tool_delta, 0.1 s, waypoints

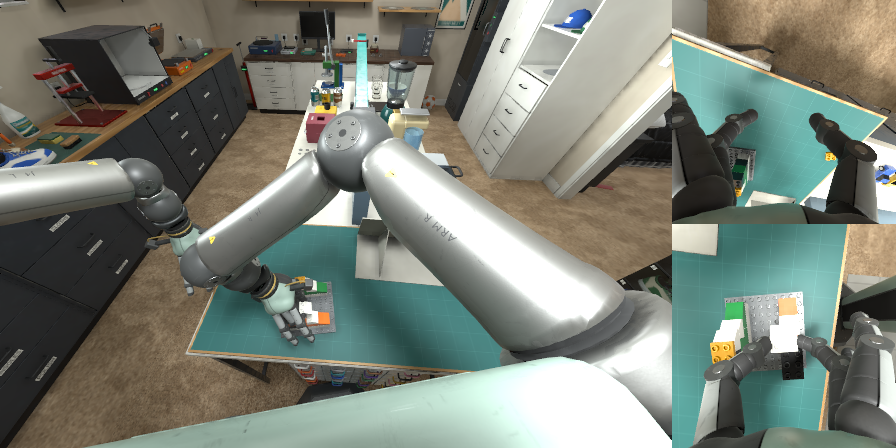R -88 594 219, 41 91 4, 10 -1 -100, 24, tips 0 -22 144, 23 80 145, 0 20 146, -23 79 145. L -384 581 354, 1 100 0, -21 0 98, 60, tips 0 39 145, 23 -103 129, 0 -39 147, -23 -100 131. Base. Camera 719, 0 76 65, 100 0 0

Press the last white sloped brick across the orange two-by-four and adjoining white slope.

R501499500500500501486t500529485i500500500m500456473r500501500 L500500500500500500499t500501500i500501500m500501499r500497497 B500501500
